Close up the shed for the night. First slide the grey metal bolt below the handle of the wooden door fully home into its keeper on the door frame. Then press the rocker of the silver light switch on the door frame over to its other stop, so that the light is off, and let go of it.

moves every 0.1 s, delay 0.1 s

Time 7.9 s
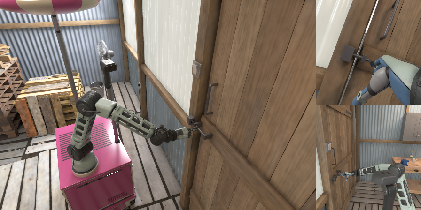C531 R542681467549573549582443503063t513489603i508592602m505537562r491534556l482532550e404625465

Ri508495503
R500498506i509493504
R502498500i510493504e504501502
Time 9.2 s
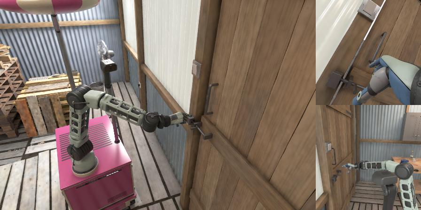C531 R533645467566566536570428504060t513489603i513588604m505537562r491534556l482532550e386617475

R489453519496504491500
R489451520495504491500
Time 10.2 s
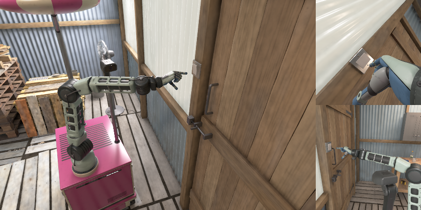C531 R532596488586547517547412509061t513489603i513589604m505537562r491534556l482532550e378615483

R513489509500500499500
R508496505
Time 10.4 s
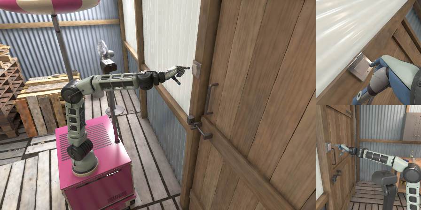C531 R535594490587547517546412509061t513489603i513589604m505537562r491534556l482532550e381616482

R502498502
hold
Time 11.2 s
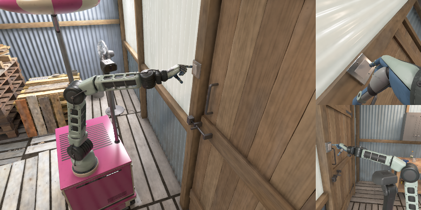C531 R537593491587547517546412509061t513489603i513589604m505537562r491534556l482532550e383616481

R504498502
R504498503
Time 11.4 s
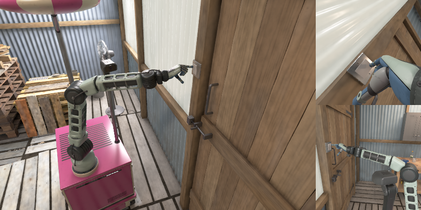C531 R538593491587547517546412509061t513489603i513589604m505537562r491534556l482532550e384617481

R505500503
R504500503
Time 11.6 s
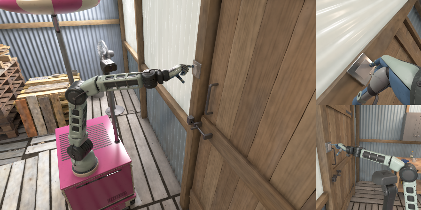C531 R539593491587547517546412509061t513489603i513589604m505537562r491534556l482532550e385617481

R504500503
R504500503
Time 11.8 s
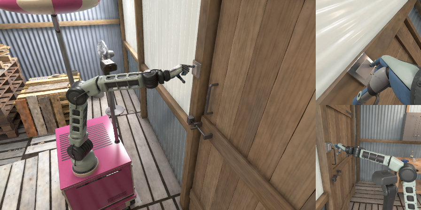C531 R540593492587547517546412509061t513489603i513589604m505537562r491534556l482532550e386617481

R505501503
R505500503
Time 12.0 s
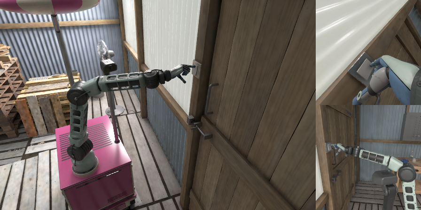C531 R541593492587546517545411509060t513489603i512587604m505537562r491534556l482532550e387617480

R506501503
R508503504
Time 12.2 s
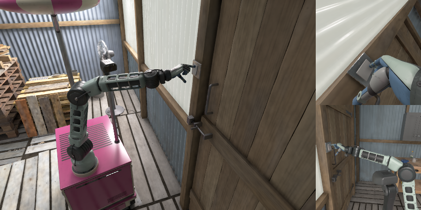C531 R541592492587545517545411509059t513489603i512585605m505537562r491534556l482532550e388617480

R500500501500500500500i501506498
R500502501
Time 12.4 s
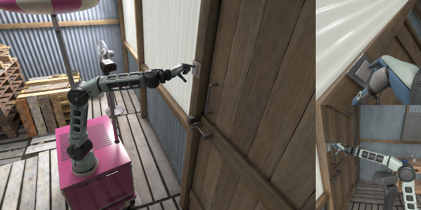C531 R541592492588545517544410508060t513489603i513587605m505537562r491534556l482532550e388617480

hold
Ri500501500
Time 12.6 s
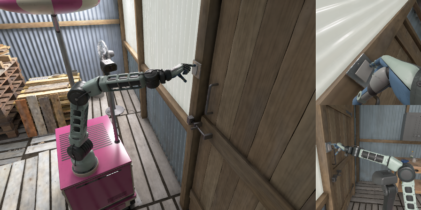C531 R541592492588545517544411508061t513489603i513589604m505537562r491534556l482532550e388617480

R500501502i500501500
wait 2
R496501500
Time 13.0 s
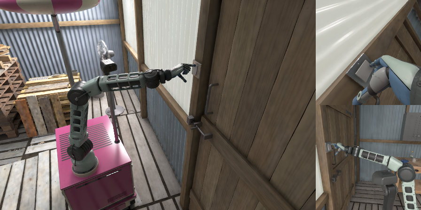C531 R541592492588545517544411508061t513489603i512589604m505537562r491534556l482532550e388617480

R490501498
R481500496
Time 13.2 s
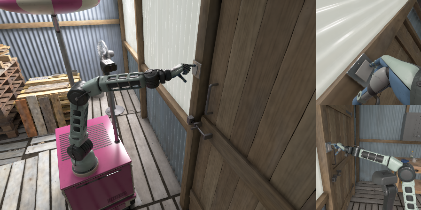C531 R541593492588545517544411509061t513489603i513589604m505537562r491534556l482532550e386617481

R473500493
R467503489
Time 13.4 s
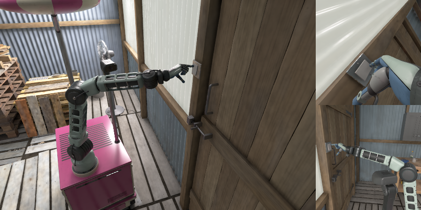C531 R534593490588545517545411508061t513489603i513589604m505537562r491534556l482532550e380616482

R463505488
R463506489
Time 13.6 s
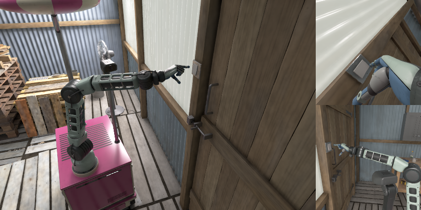C531 R529594487588545517544411508061t513489603i513589604m505537562r491534556l482532550e372615484

R467507491
R475507492
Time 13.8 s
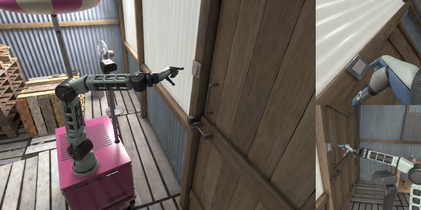C531 R519596484588545517544411508061t513489603i513589604m505537562r491534556l482532550e365614487

R483505495
R490503498
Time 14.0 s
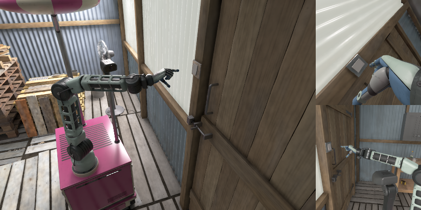C531 R516597483588545517544411508061t513489603i513589604m505537562r491534556l482532550e362614488

hold
hold
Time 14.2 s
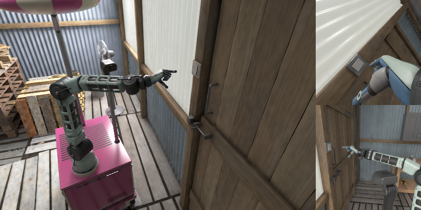C531 R514597483588545517545411508061t513489603i513589604m505537562r491534556l482532550e361614488

hold
hold
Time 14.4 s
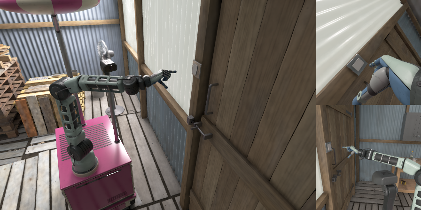C531 R514597483587545517545411508061t513489603i513589604m505537562r491534556l482532550e361614488

hold
hold
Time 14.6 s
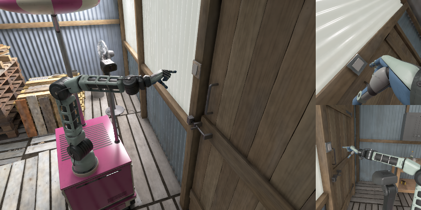C531 R514597483587545517545411508061t513489603i513589604m505537562r491534556l482532550e361614488

hold
hold
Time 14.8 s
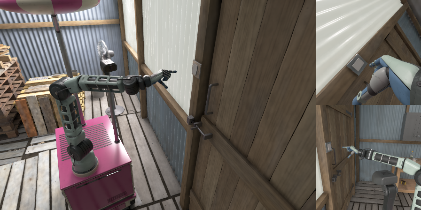C531 R514597483587545517545411508061t513489603i513589604m505537562r491534556l482532550e361614488

hold
hold
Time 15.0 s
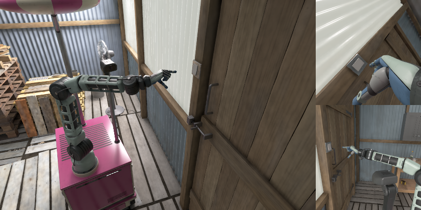C531 R514597483587545517545411508061t513489603i513589604m505537562r491534556l482532550e361614488

done
